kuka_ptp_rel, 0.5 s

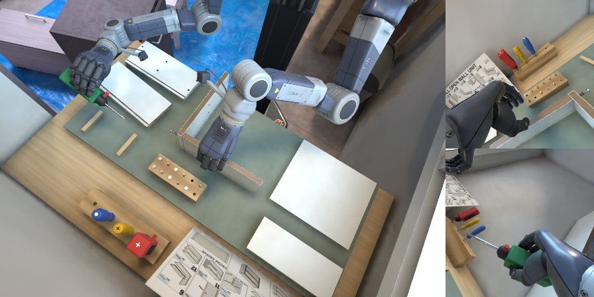R joints 76 12 -26 74 -68 65 61, 508 -426 186, 92 1 -39, 37 33 87, 36, tips 15 20 125, 21 71 126, 4 71 125, -12 71 122, -28 70 109. L joints -2 47 -47 85 11 -88 39, 542 -35 193, 0 0 -100, -98 19 0, 33, tips 15 -23 124, 21 -71 125, 4 -71 125, -13 -71 122, -27 -74 109. Torso joints 681. Base. Camera 762 39 840, -35 -7 -93, -38 92 7

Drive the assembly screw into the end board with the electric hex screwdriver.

R: PTP_REL {A1 -1.58, A2 -12.40, A3 0.34, A4 12.19, A5 -0.21, A6 -19.33, A7 6.61}
R: GRIP(21.2)
R: SET_little({little_x 1.1, little_y -1.1, little_z 0.1})
L: PTP_REL {A1 -0.07, A2 0.05, A3 0.00, A4 -0.08, A5 -0.01, A6 0.00, A7 0.04}
L: GRIP(33.5)
